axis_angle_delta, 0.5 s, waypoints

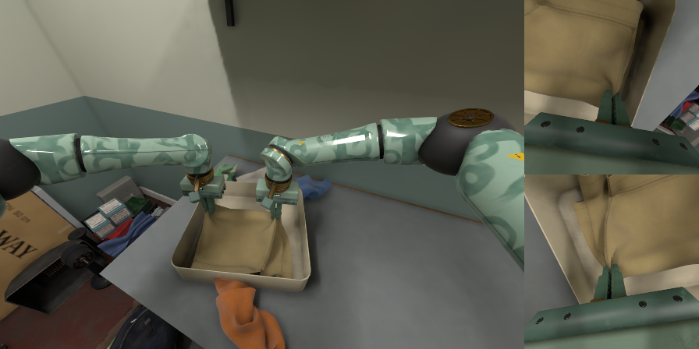R 485 -40 116, -6 1 -100, 12 99 0, 3. L 505 165 117, -7 0 -100, 11 99 -1, 4. Base. Head 0 40. Camera 154 0 556, 77 0 -64, 0 -100 0

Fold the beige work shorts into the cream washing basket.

right position: 3.3 -0.3 -2.2; rotation: -0.48 -0.88 0.03 1.1; gripper: 0.1
left position: 3.3 -0.3 -2.2; rotation: -0.05 -1.00 -0.04 1.5; gripper: 0.0
